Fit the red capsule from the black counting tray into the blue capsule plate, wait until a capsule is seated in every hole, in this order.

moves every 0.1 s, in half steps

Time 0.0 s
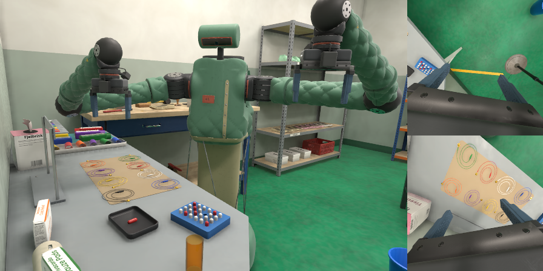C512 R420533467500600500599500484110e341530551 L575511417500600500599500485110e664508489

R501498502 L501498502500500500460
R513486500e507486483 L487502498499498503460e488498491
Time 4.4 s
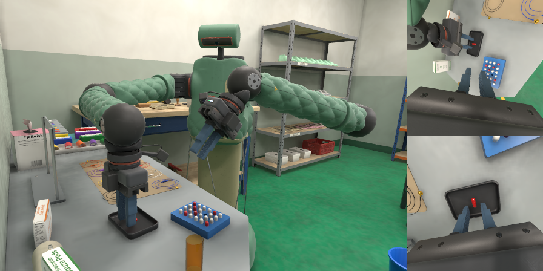C512 R459578377500600500569500428026e402516491 L496542392448576462557564551019e633527472

R499508503
hold
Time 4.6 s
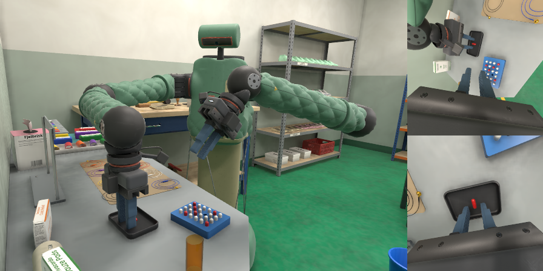C512 R458578377500600500569500428026e402516491 L496542392448576462557564551019e633527472

hold
R499496503500502500482
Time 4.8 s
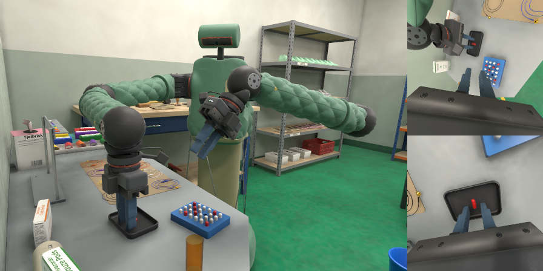C512 R458578377500600500569500428026e402517491 L496542392448576462557564551019e633527472

hold
hold
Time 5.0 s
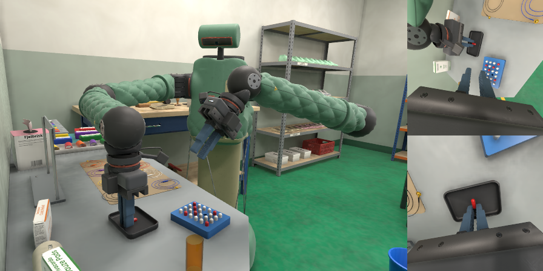C512 R458578377500600500569500427008e402517491 L496542392448576462557564551019e633527472

hold
R501494504
R504478505501500497500
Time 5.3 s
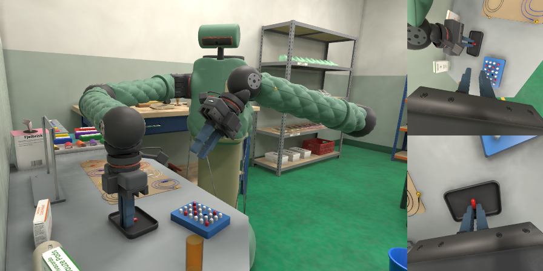C512 R458578377500600500569500427008e402517491 L496542392448576462557564551019e633527472

R509460507504500494500
R519448510512502487500
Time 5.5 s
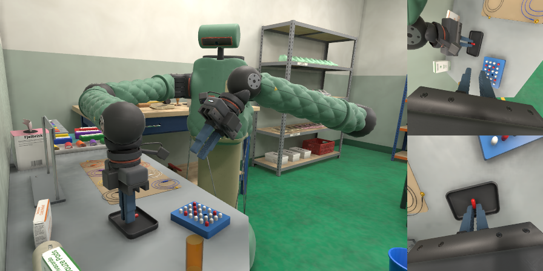C512 R459575377502600502569500427008e402515491 L496542392448576462557564552019e633527472

R531446515520504478500
R540450518522506473500e551504476
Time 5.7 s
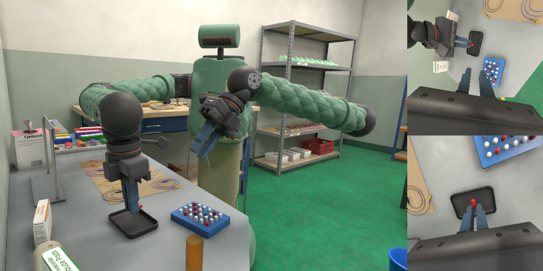C512 R462569378509599508568500426008e404515490 L496542392448576462557564551019e633527472

R541456520524506472500e552504478
R543458521524506472500
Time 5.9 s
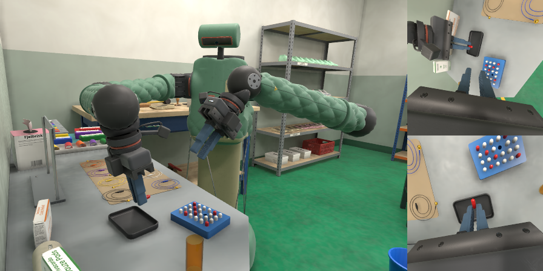C512 R467565380518597516566500425008e407514489 L496542392448576462557564551019e633527472

R545462520524506471500
R547464519524506471500
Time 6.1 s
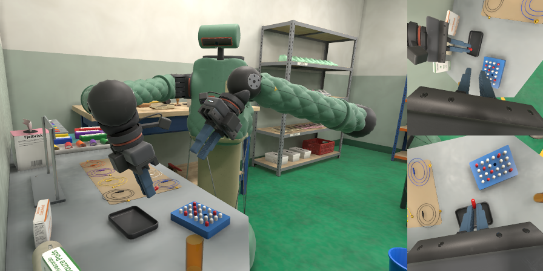C512 R471561382528593524564500424008e409515488 L496542392448576462557564551019e633527472

R548466521524506471500
R550466523524504471500
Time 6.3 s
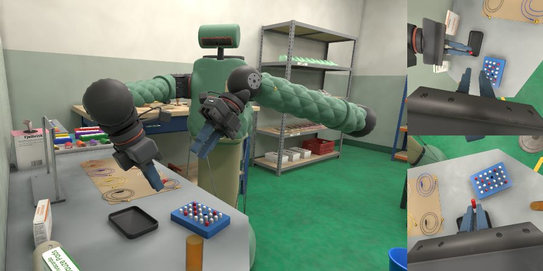C512 R476558384538587531563500422008e412517487 L496542392448576462557564551019e633527472

R550468521524504471500
R552468520524506471500
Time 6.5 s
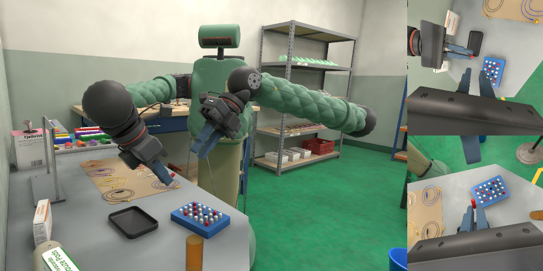C512 R481555385547580537562500421008e415519486 L496542392448576462557564551019e633527472

R554470521522506471500
R545474520517504477500
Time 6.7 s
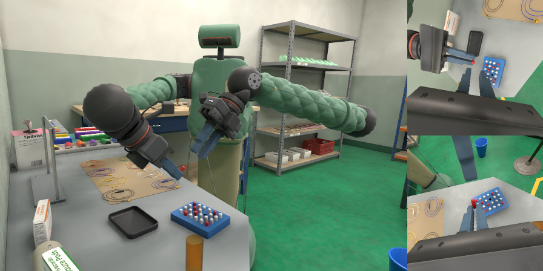C512 R487552387556572542560500420008e417523486 L496542392448576462557564552019e633527472

R535478515511504483500e538512489
R519486510507502489500e533502491
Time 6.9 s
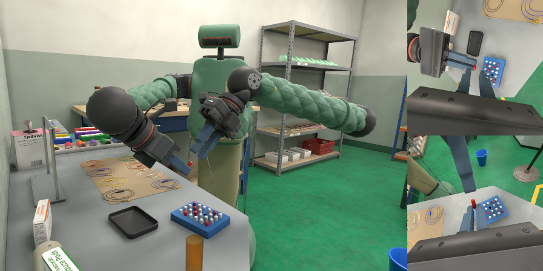C512 R491550389560566545559501419008e419524486 L496542392448576462557564551019e633527472

hold
hold
